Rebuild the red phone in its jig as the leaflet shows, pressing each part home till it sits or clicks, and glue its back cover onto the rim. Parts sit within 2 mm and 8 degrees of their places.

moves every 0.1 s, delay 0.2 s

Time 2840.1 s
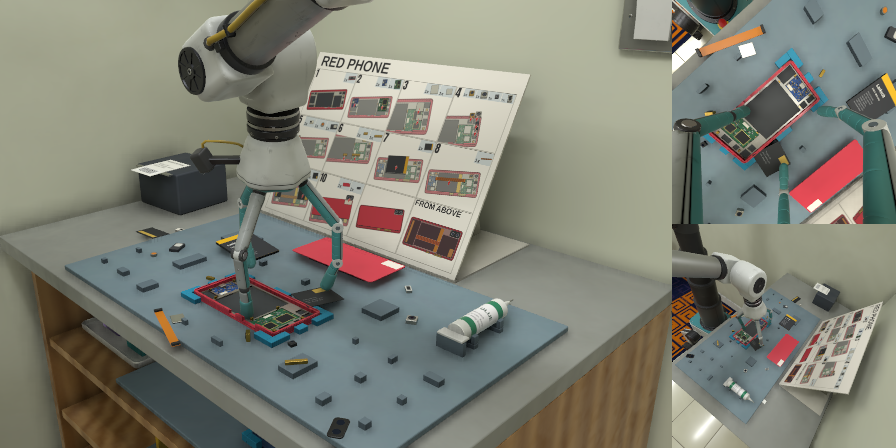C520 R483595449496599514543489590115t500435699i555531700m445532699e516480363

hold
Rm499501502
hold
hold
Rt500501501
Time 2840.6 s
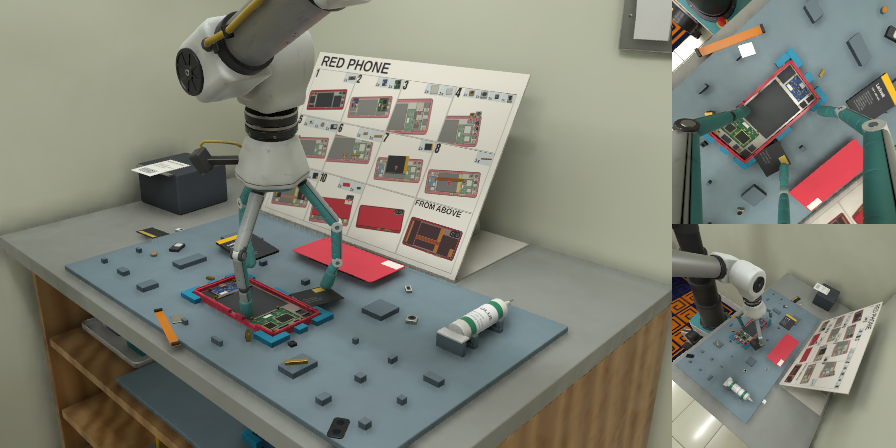C520 R483595449497599514543489590115t500435699i555531700m445532699e516480363

hold
Rt500502501
hold
R500504498500501502500t500502500
R501499498500504502500m498501501
R502496498501506502500
R501496498501505501500m497500500
Rt500499500
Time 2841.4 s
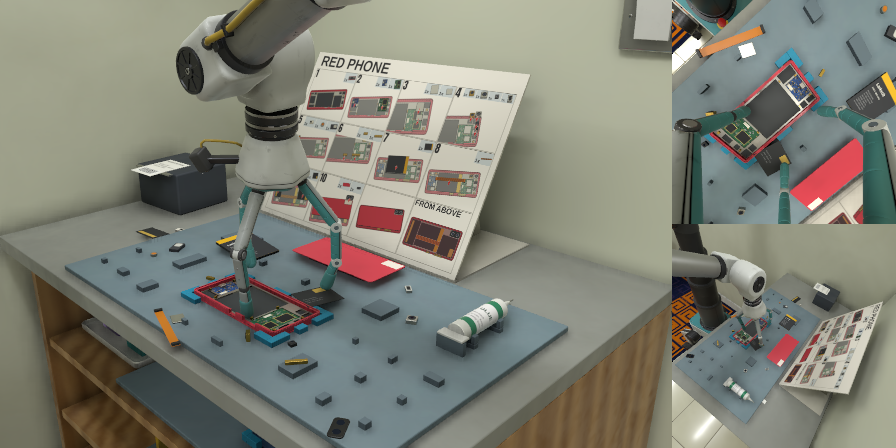C520 R483595448496599514544489589114t500436700i555531700m446533700e516480363

Rm500500499
hold
Rm501499499
R498501499
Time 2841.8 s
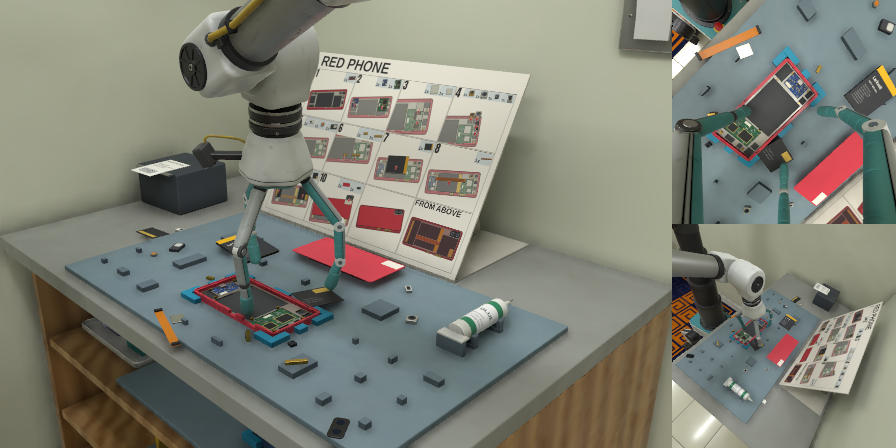C520 R484594448496599515548489587115t500436700i555531700m444533700e516480361

R498505499
R498509499500499499500
R497510500500496499500
R496507501500494500500
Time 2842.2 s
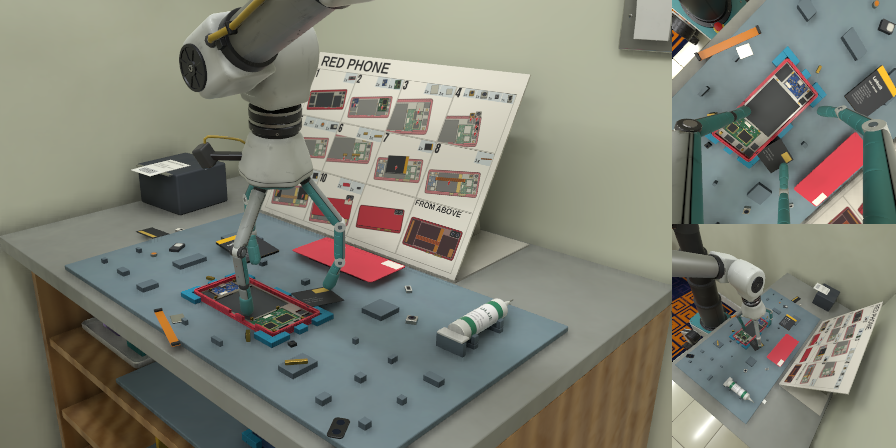C520 R484595448496599515548489587115t500436700i555531700m445532699e516480361

R496506501
R497506500501497500500
hold
R498506499m501501501
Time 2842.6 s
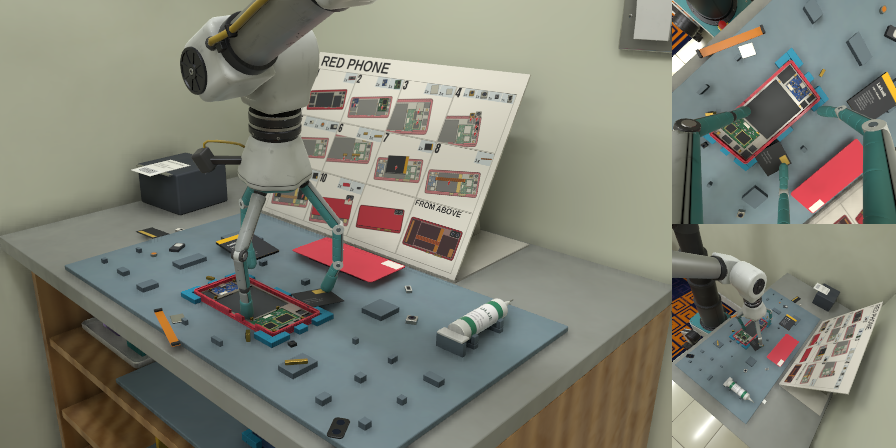C520 R483596448495599513544490589115t500436699i555531700m444531699e516480363

hold
hold
Rm502502501
hold
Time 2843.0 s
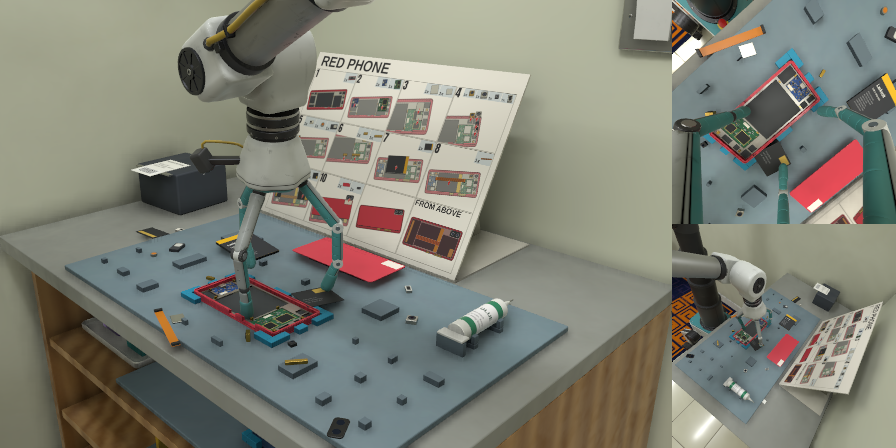C520 R483596448496599514543489590115t500436699i555531700m444531699e516480363

hold
hold
hold
Rt500499501
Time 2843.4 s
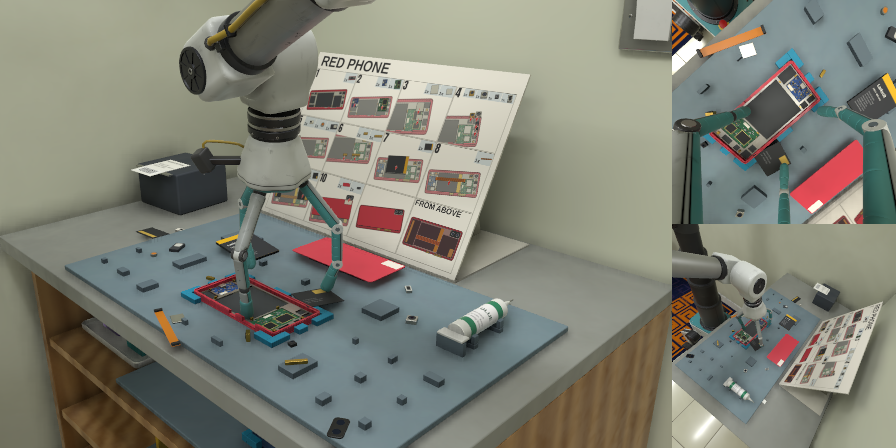C520 R483596448495599513543490590115t500436699i555531700m444533700e516480363

hold
Rm500499501
hold
hold
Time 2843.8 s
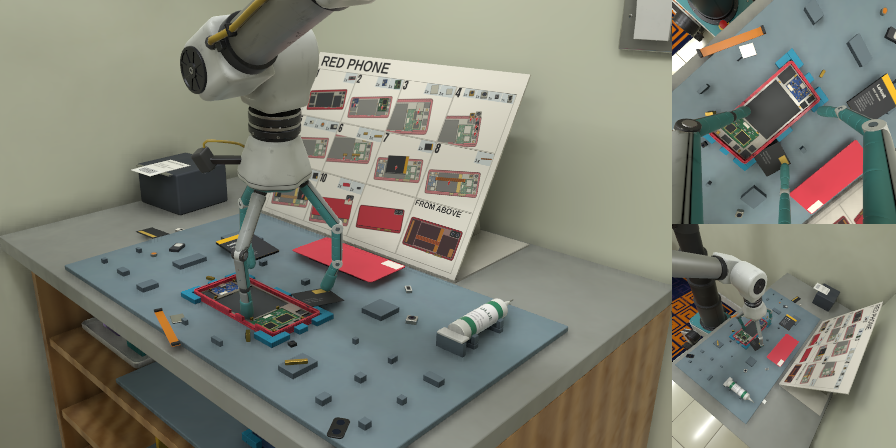C520 R483596449495599513543490590115t500436700i555531700m445533700e516480363

Rm500499500
R499506498
R500501497501503501500m500499500
R501496497501506501500t500501500
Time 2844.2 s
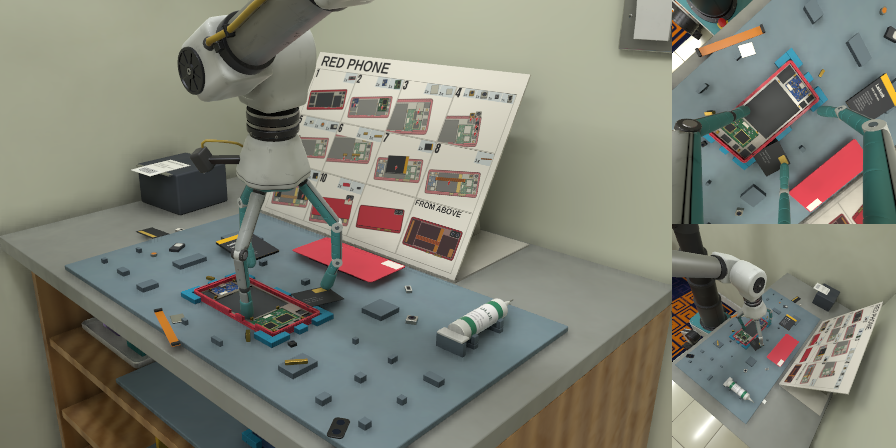C520 R483595449496599514543489590115t500435700i555531700m445533699e516480363

R501496497m499498501
R500496498
R498498498500501500500
Rm500501500
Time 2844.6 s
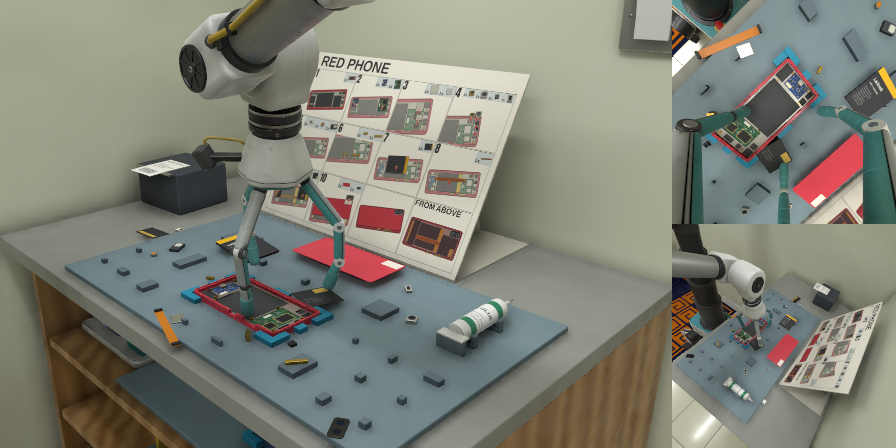C520 R484594448496599515547489587115t500436700i555531700m445531700e516480361

R498500500
hold
R499503500
R499507500501500499500
R498510500500499499500e499503506
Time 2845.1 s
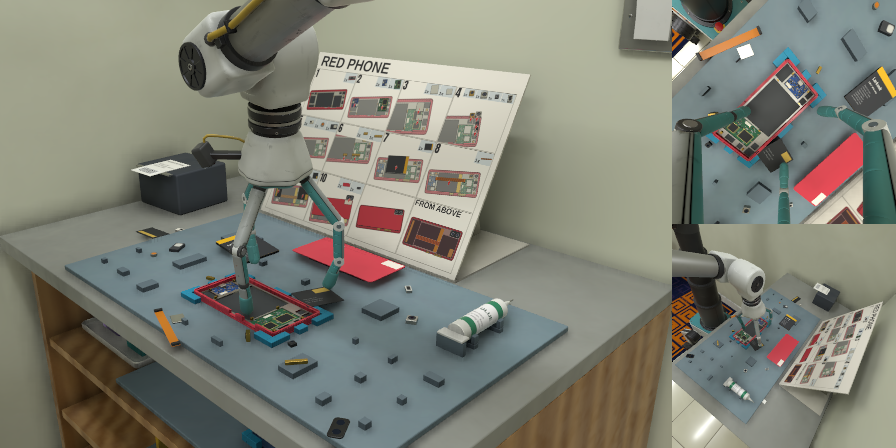C520 R484594448496599515548489587115t500436700i555531700m445532700e516480361

R496509501500496500500e499502508
R496507501500494500500m500500499e500498509
Re500499505
hold
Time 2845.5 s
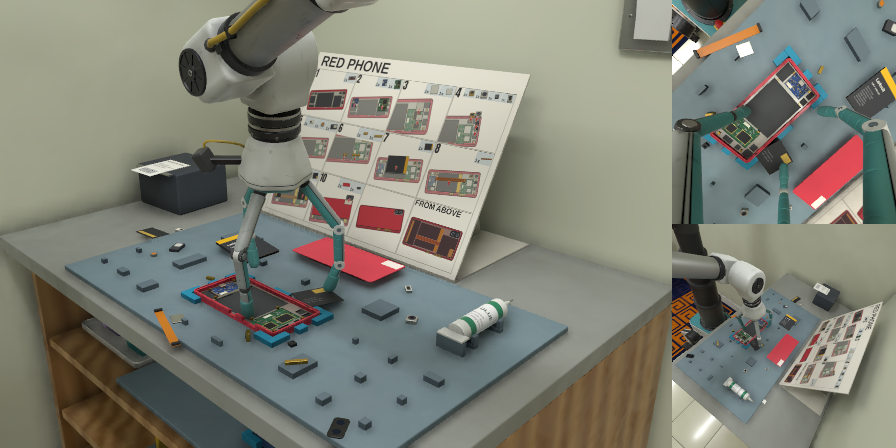C520 R484595448496599514546489588115t500436699i555531700m444532700e516480362

R498506499
hold
Rm500500501
R498506498501500500500
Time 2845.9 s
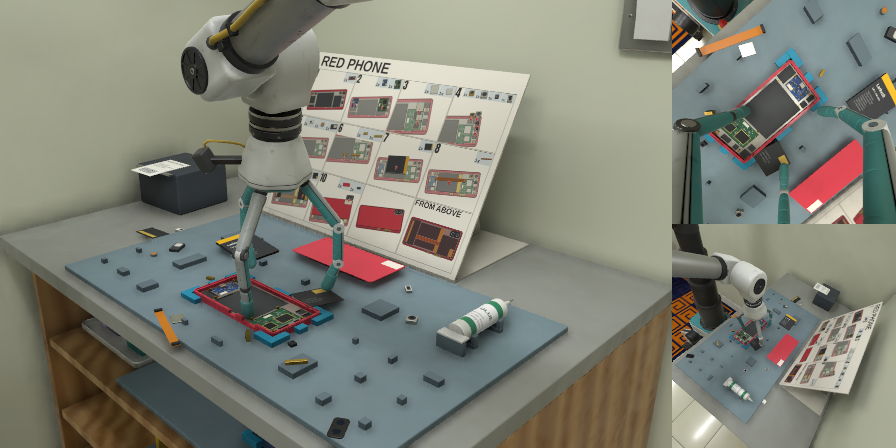C520 R483596449495599514543490590115t500436699i555531700m445532699e516479364

hold
hold
hold
hold
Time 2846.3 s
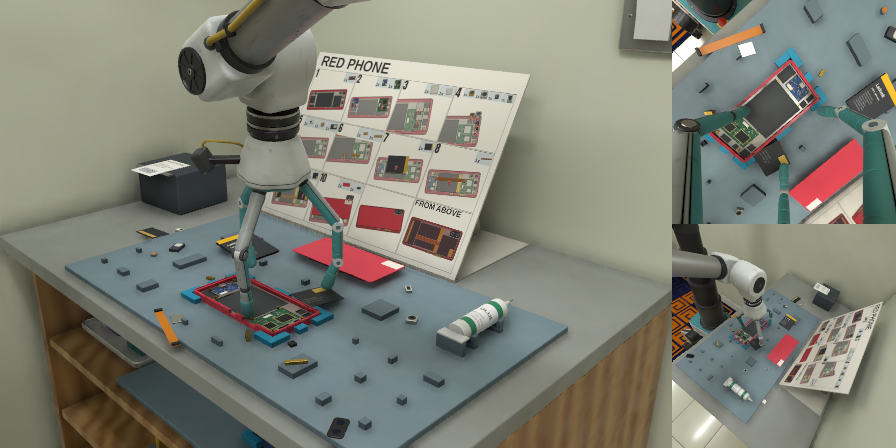C520 R483595449496599514543489590115t500435699i555531700m445532699e516479364

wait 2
Rt500501500
Rm499501502
hold
Rt500502501
hold
R499504498501502501500
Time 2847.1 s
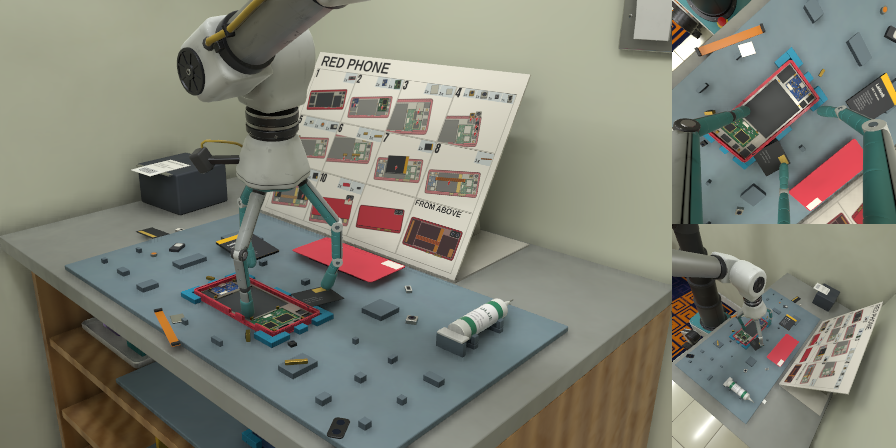C520 R483595449497599514543489590115t500436699i555531700m445532700e516479363

R501499497501505501500m499501500
R501496497501506501500
Rt500501500
R499497498500502501500t500499500
Rm500499500
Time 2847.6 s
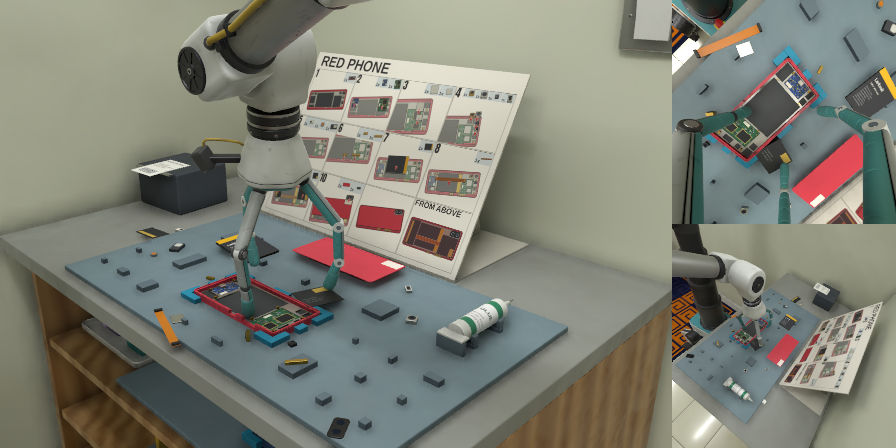C520 R484595448497599515547488588114t500437700i555531700m444533700e516480362

hold
Rt500499499
R498501500
R498505500
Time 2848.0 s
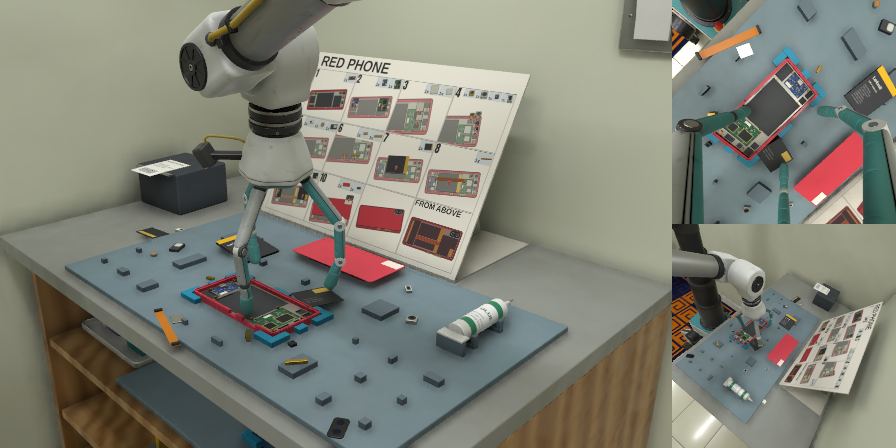C520 R484594448496599515548489587115t500436700i555531700m444532700e516479361

R497509500501499499500
R496510500500497499500
R496508501500494500500
Rm501500500
Rt500500501
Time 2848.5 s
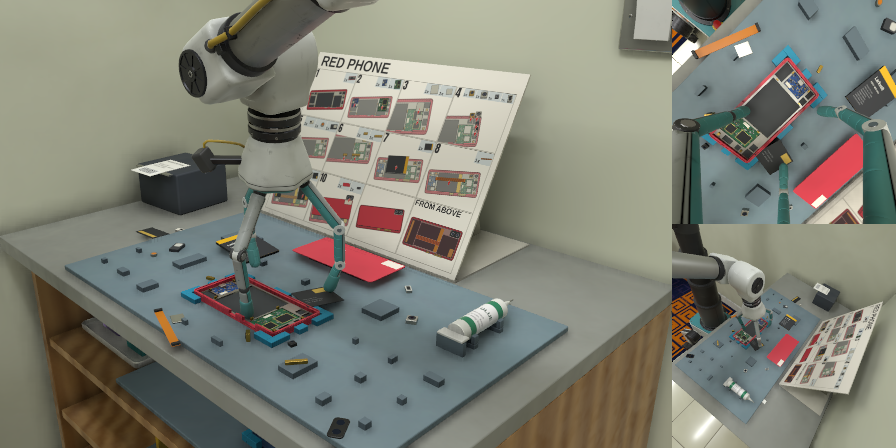C520 R484595448497599515547488587116t500435699i555531700m443532700e516480362

Rm502500500
Rm503501500
hold
Rt500501501
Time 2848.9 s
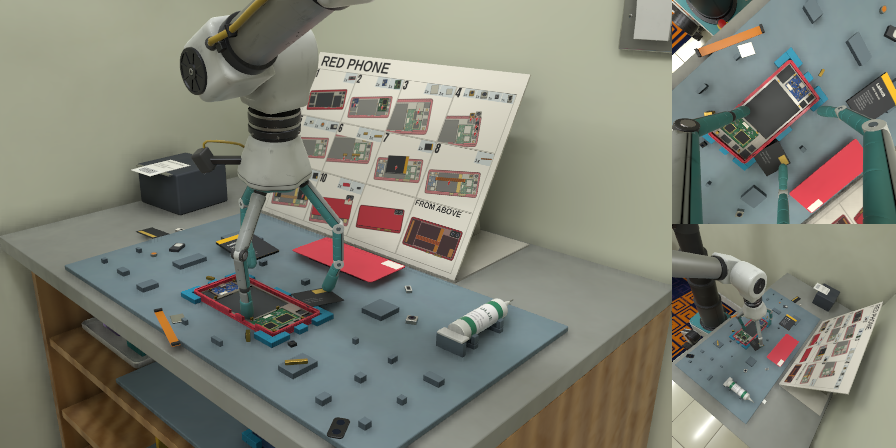C520 R483596449496599514543490590116t500435699i555531700m443532699e516480363

Rm504501501
Rt500502501
hold
Rm504501501
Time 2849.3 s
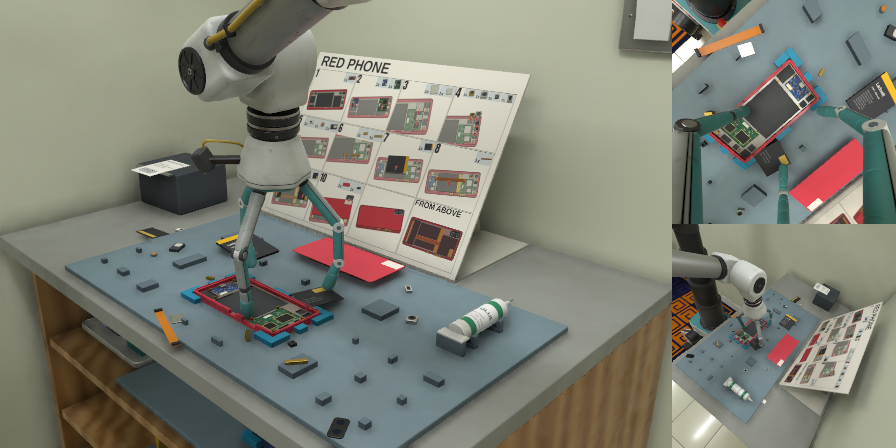C520 R483595449496599514544489589116t500435700i555531700m443532699e516480363

Rt500502500
Rm505501502
Rt500502500
Rt500502500
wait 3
R498506499
R499501498501502501500
R500496497501504501500
R500495497501504501500m504501501
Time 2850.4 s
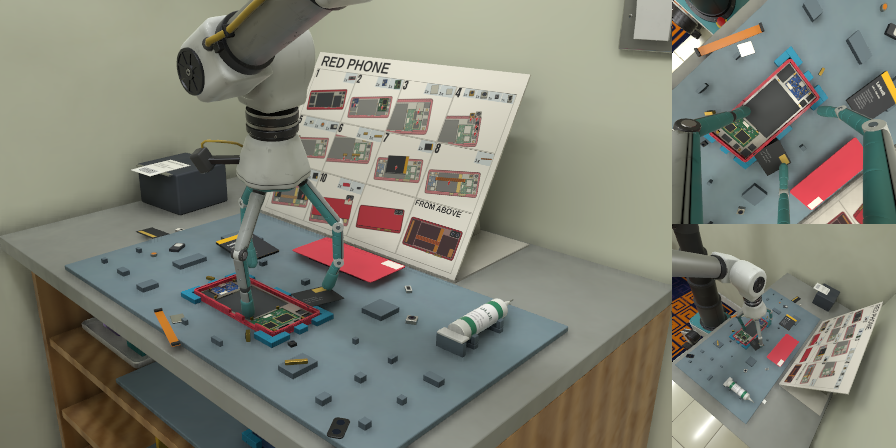C520 R483595449497599514544489589115t500436699i555531700m444532699e516480363

R499496498501503501500
Rt500499500m498499499
Rm497499499
Rt500499500m497499499
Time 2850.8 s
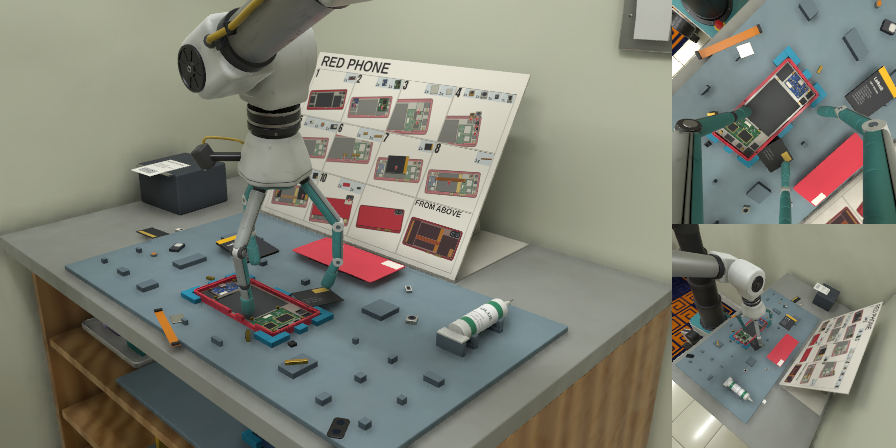C520 R484594448497599515548489587112t500437700i555531700m448533701e516480361

hold
R498503500m499500500
R498507500
R498510500500498500500
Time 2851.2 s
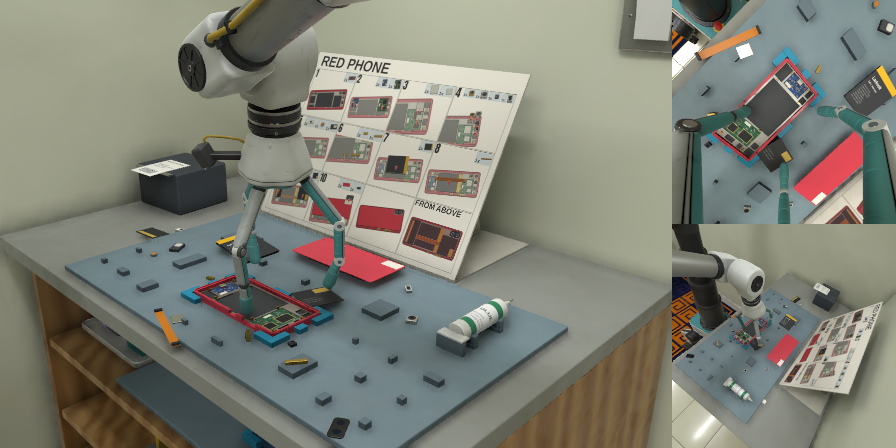C520 R484594448496599515548489587114t500436700i555531700m445532699e516480361

R497509501500495500500
R496507501500494500500
R497506500500495500500
hold
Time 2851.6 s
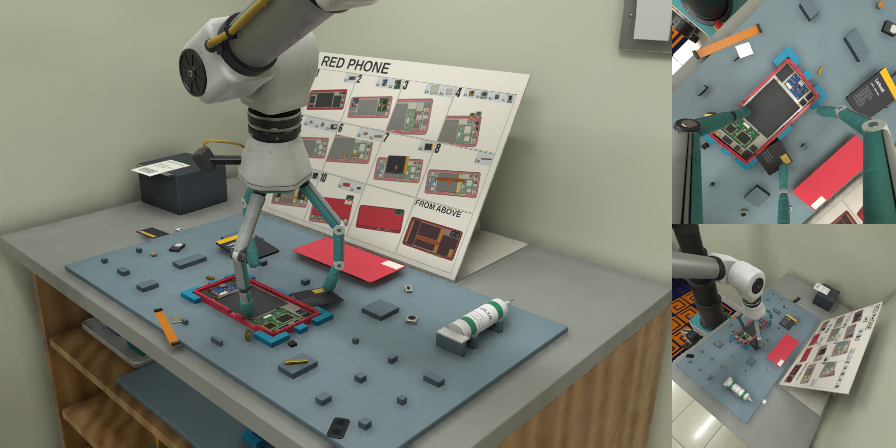C520 R483596448496599515546489588115t500436699i555531700m444532700e516480362

hold
hold
hold
hold
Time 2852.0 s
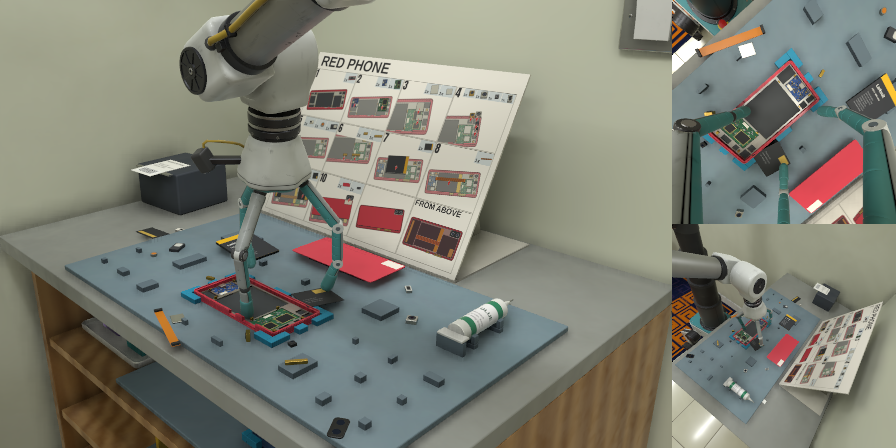C520 R483596449495599514543489590115t500436699i555531700m444532699e516480363

hold
hold
hold
Rt500500501
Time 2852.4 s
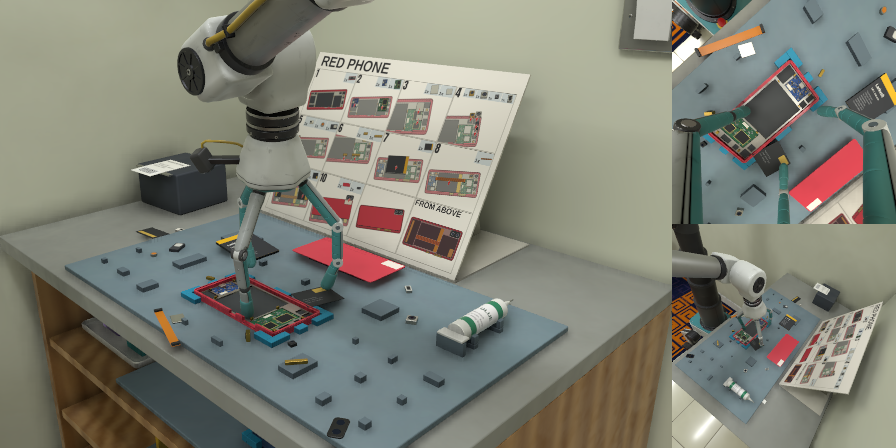C520 R483595449496599514543489590115t500436699i555531700m444532699e516480363

hold
Rm501501501
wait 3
Rm500501502
Rt500501500
R499504498500501501500
R501499497500504501500m500502501
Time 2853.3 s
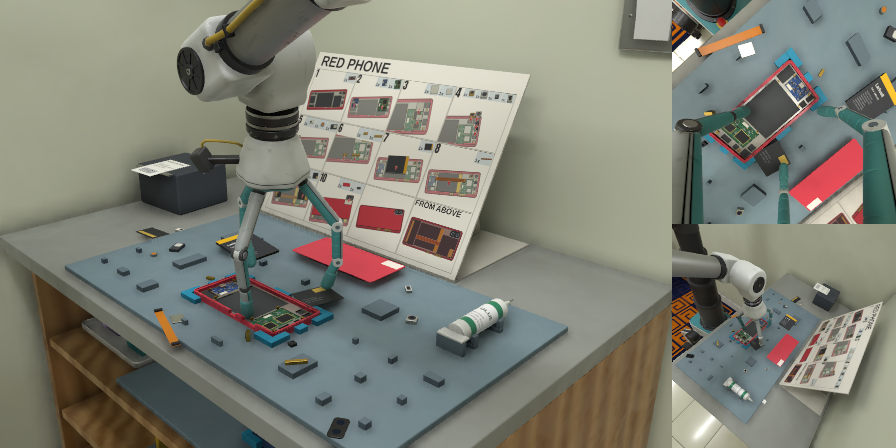C520 R483595449496599514543489590115t500436700i555531700m445532699e516480363

R502496497501505501500
R501496497501504501500
Rm499500500
Rt500499500m500499499
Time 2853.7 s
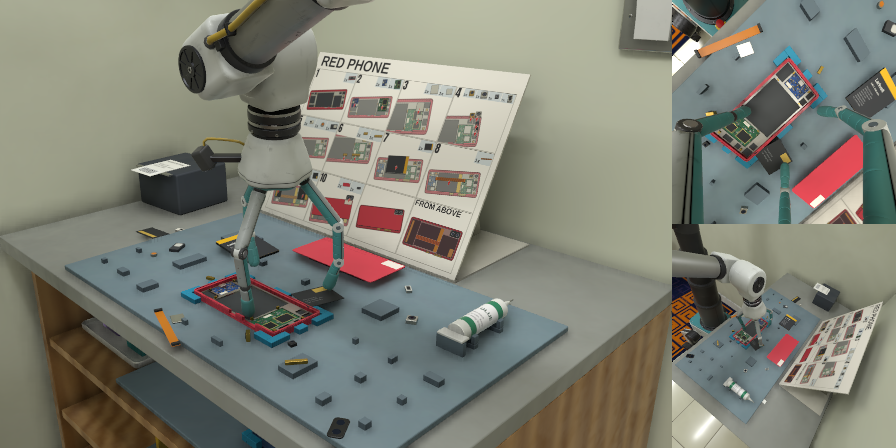C520 R484595448497599514547489588115t500437700i555531700m445534701e516480362

hold
hold
R498505500
R498509500
R496510501500497500500
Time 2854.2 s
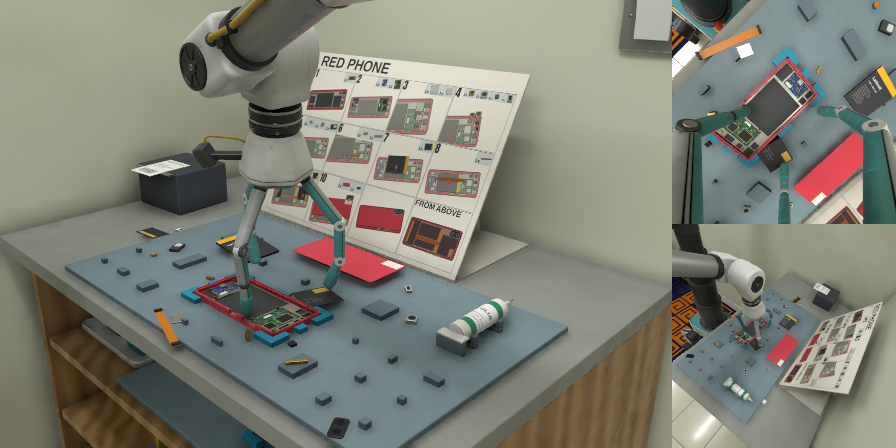C520 R484594448496599515548489587115t500436700i555531700m445533700e516480361

R496508501500495500500e499500509
R496507501500495500500
hold
hold
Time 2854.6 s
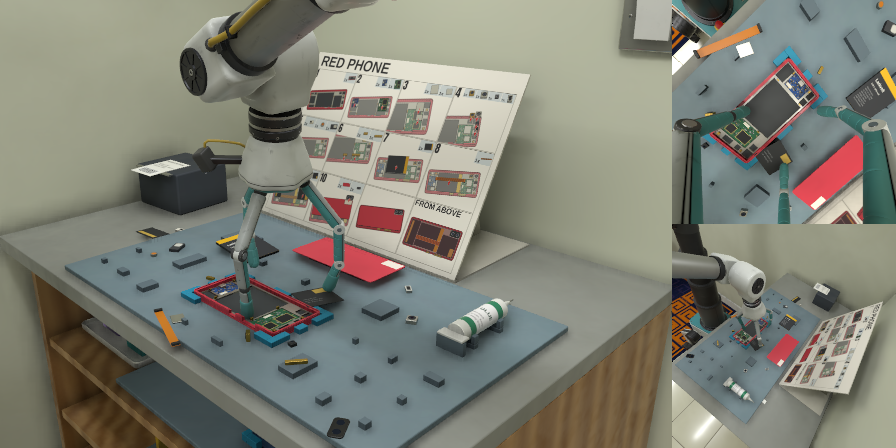C520 R484595448496599514545489588115t500436699i555531700m445532700e516480362

Rt500501500
hold
hold
Rm500500501
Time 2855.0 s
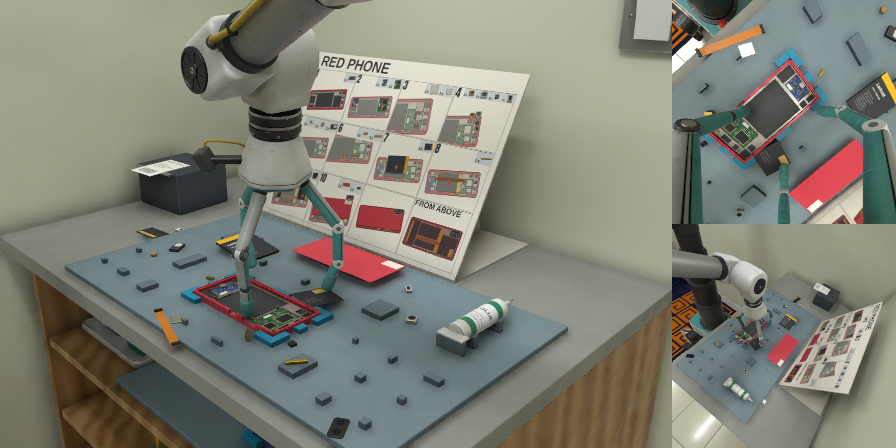C520 R483596449495599513543490590116t500435699i555531700m444532699e516479364

Rt500502501
Rt500503501
hold
hold
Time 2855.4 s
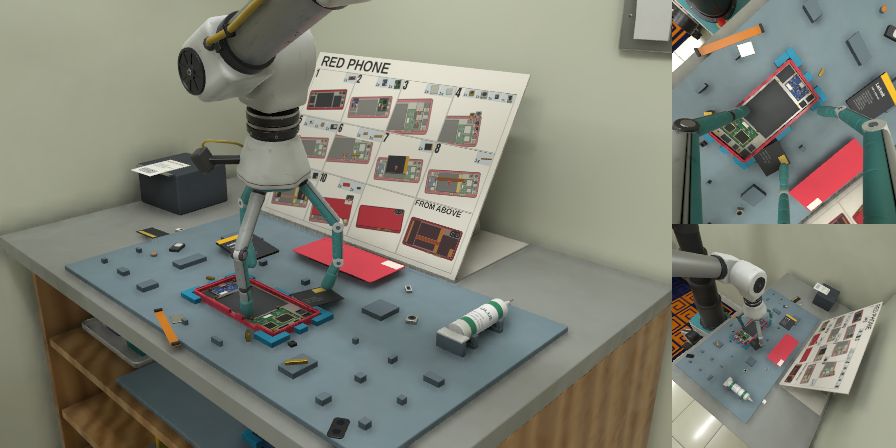C520 R483595449496599514543489589116t500434699i555531700m444532699e516480363

hold
Rt500504500
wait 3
Rt500503501
R499506498
R500501497501502501500
R501496497501505501500
R501496497501505501500
Rt500499500
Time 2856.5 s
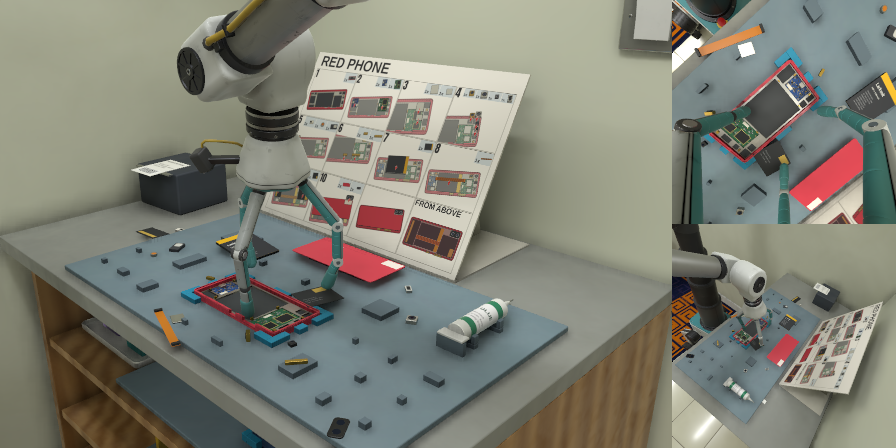C520 R483595449497599514544489589114t500437700i555531700m445533699e516480363

R498498499t500498500
hold
hold
hold
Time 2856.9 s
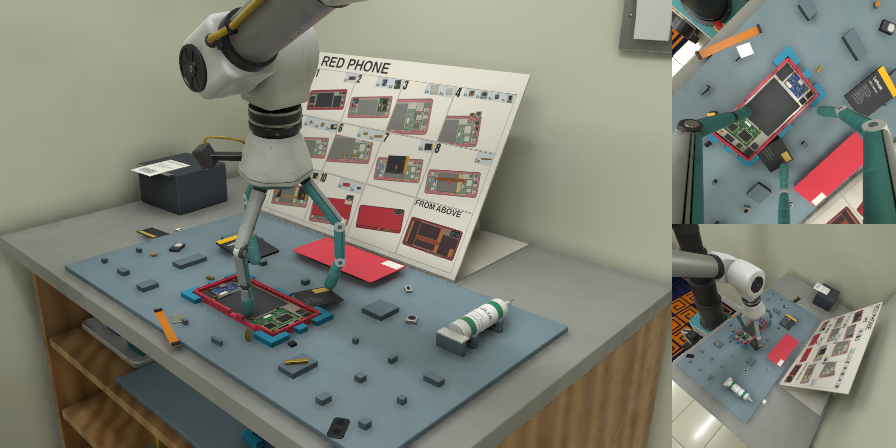C520 R484594448496599515548489587114t500437700i555531700m444532700e516479361

R498505499t500499499
R498509499
R497510500500497500500
R496508501500495500500
R496507501500495500500m501500500
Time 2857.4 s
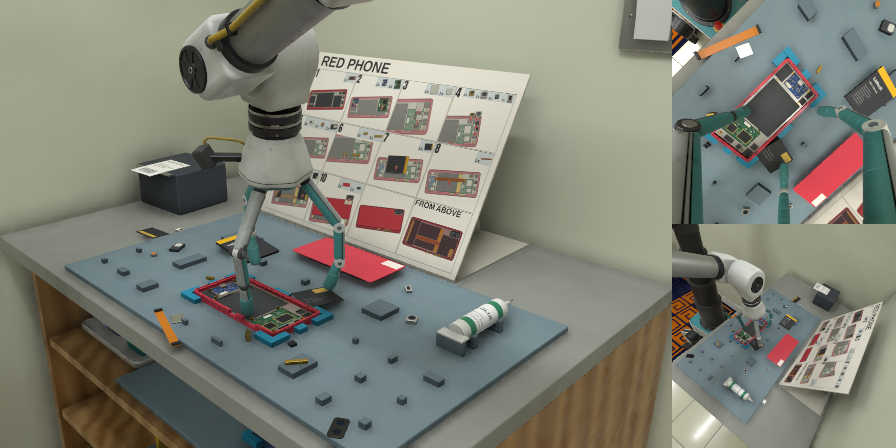C520 R484595448496599515548489587115t500436699i555531700m444532700e516480361

Rt500500501m502501500
hold
hold
Rt500501501
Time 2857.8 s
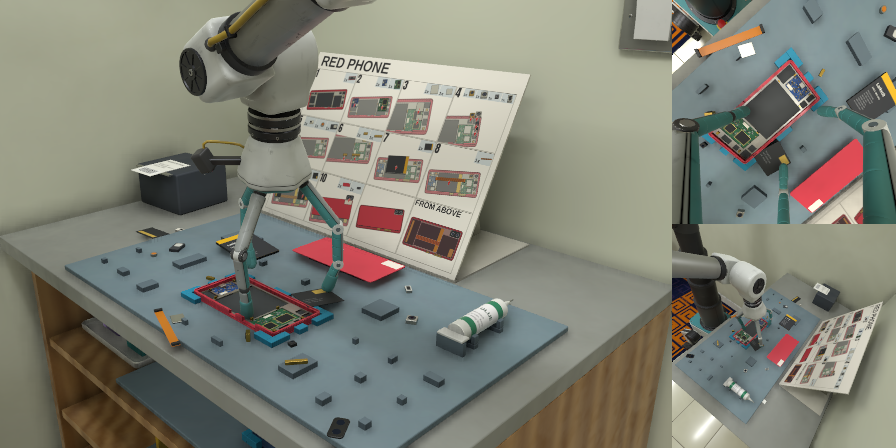C520 R483596449495599514543489589116t500435699i555531700m443532699e516480363

Rm502501500
Rm503501500
hold
R498507499501499501500
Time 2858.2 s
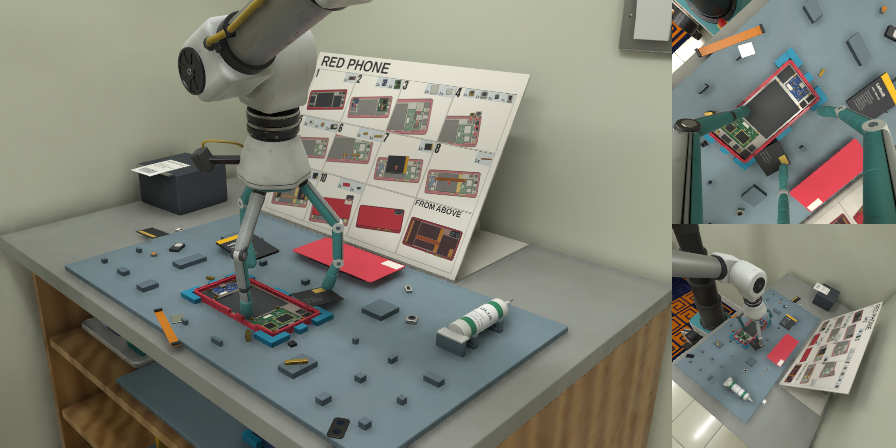C520 R483595449496599514543489589116t500435700i555531700m443532699e516480363

Rt500502501m503501502
hold
Rt500502500
R499507499
Rm504501502
Rt500503500
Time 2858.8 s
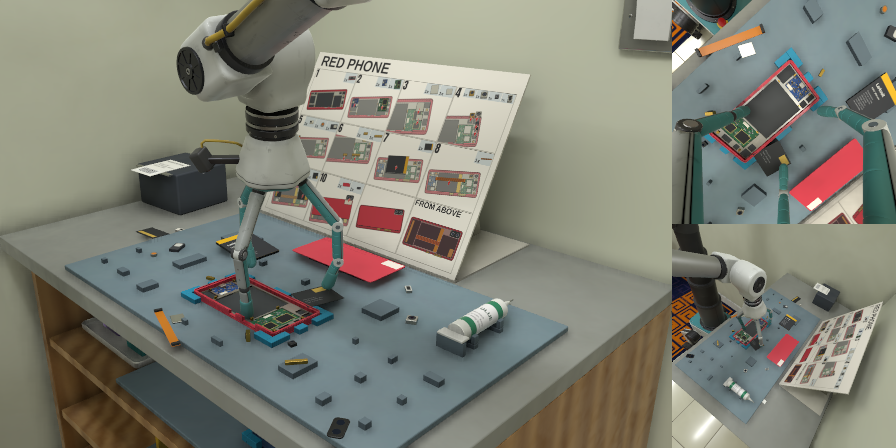C520 R483595449497599514543489589116t500435700i555531700m443532699e516480363

hold
Rm504501501
R498506499501500502500
R499501498501503502500
R500497497501505502500
R500496498501505501500t500501501
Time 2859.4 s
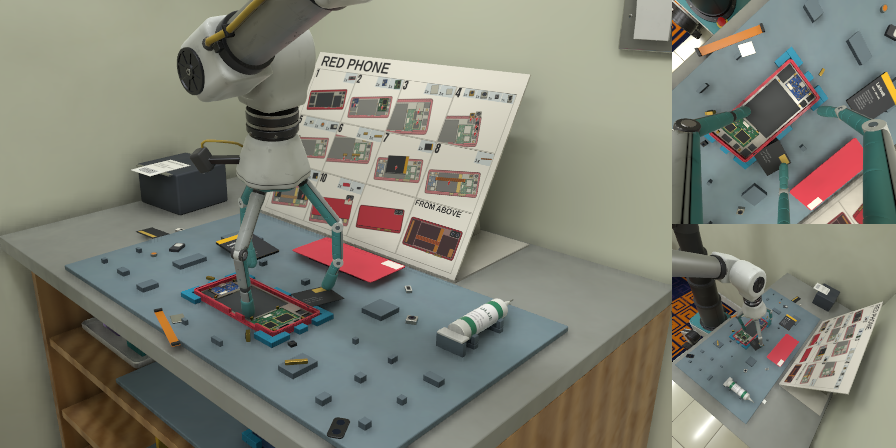C520 R483595448497599514544489589115t500436699i555531700m445532700e516480363

Rt500499500
R499498499500501500500t500498500m499499499
Rm497499499
hold
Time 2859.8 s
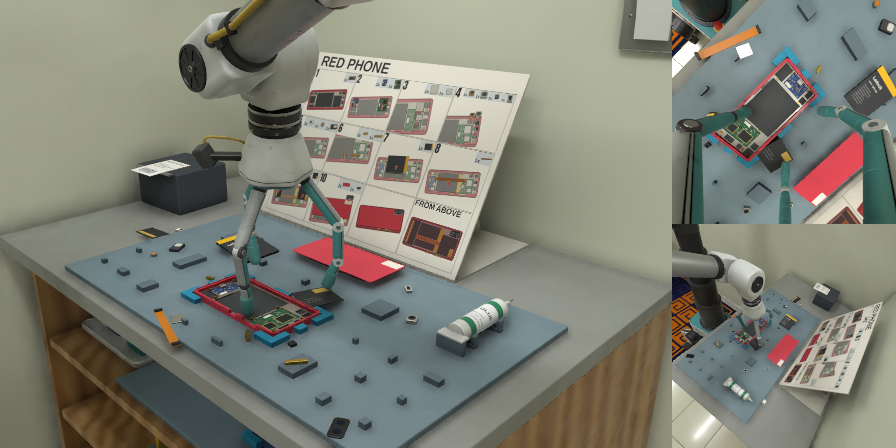C520 R484594448496599515548489587113t500437700i555531700m448533701e516480361

hold
R497505499
R497509499500499499500
R496510500500497500500
R496508501500494500500
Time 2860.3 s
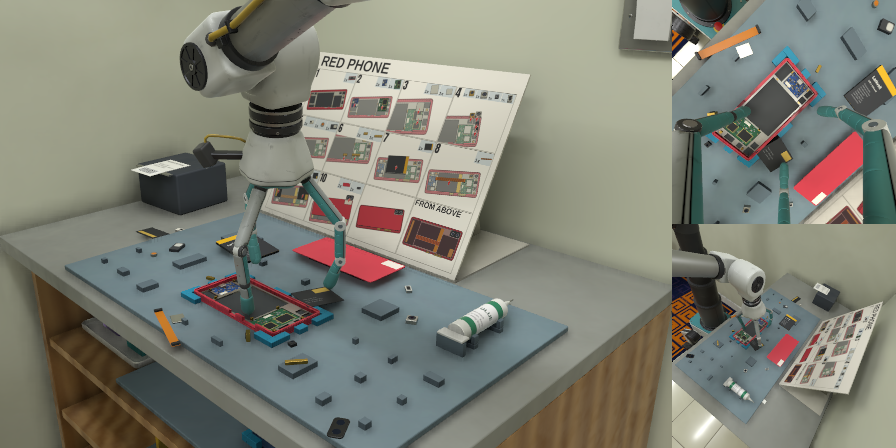C520 R484594448496599515548489587114t500436700i555531700m445532700e516480361

hold
hold
hold
hold
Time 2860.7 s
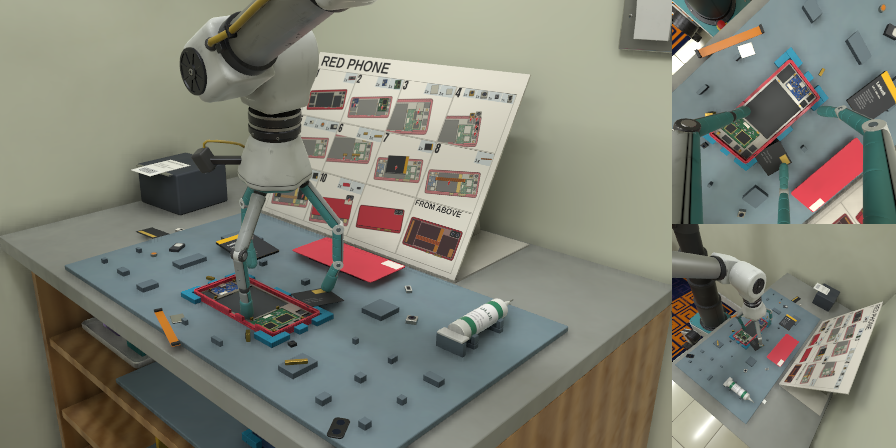C520 R483596448495599514544490589115t500436699i555531700m444532699e516480363

hold
hold
hold
hold
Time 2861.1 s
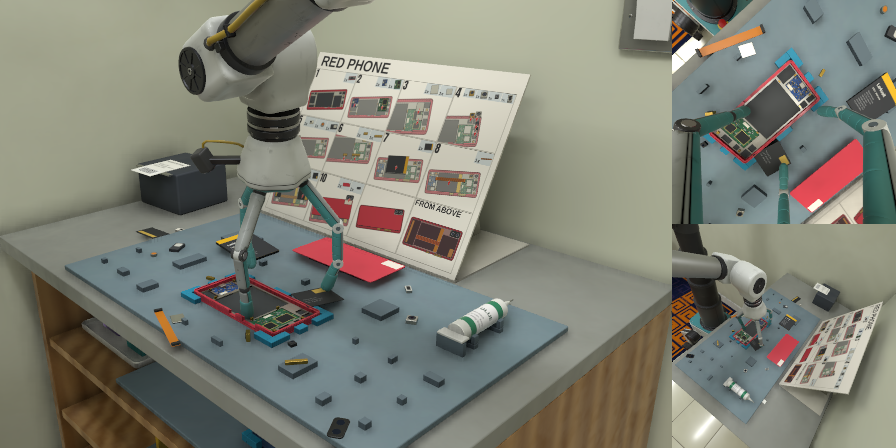C520 R483596449496599514543489590115t500436699i555531700m444532699e516480363

hold
Rm501501501
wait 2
Rt500501501m500501502
hold
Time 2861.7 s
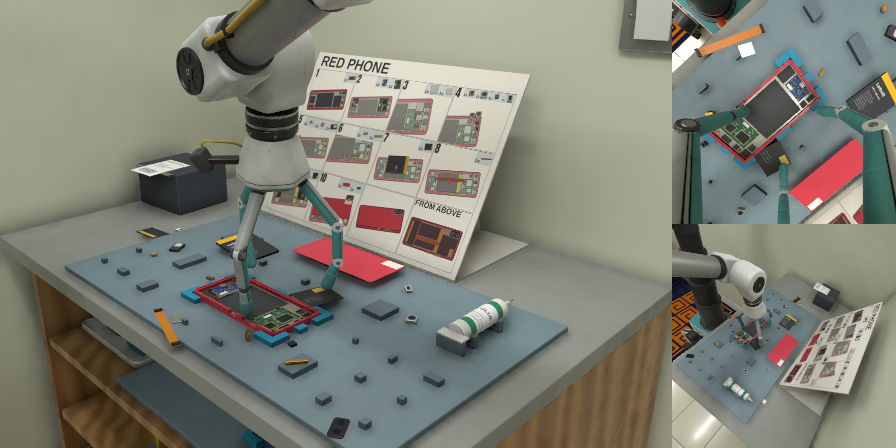C520 R483595449497599514543489589115t500435700i555531700m444532699e516480363

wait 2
Rt500502500m500502501
R499506499
R500502498501502502500
R501497498501505502500e502495497
R501496498
R500496498
R499498498500501500500t500499500
Rm500499499
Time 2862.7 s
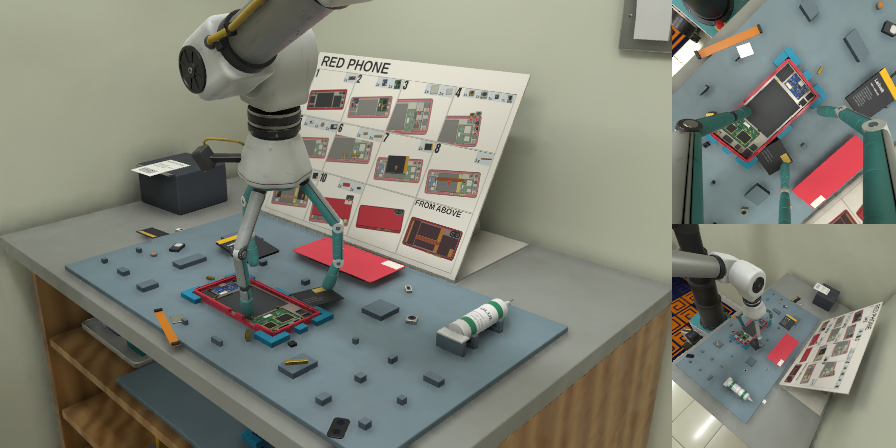C520 R484595448496599514547489588114t500437700i555531700m445534701e516479362

hold
Rm500499499
R498503500
R497507499501500499500
R497510500501498499500
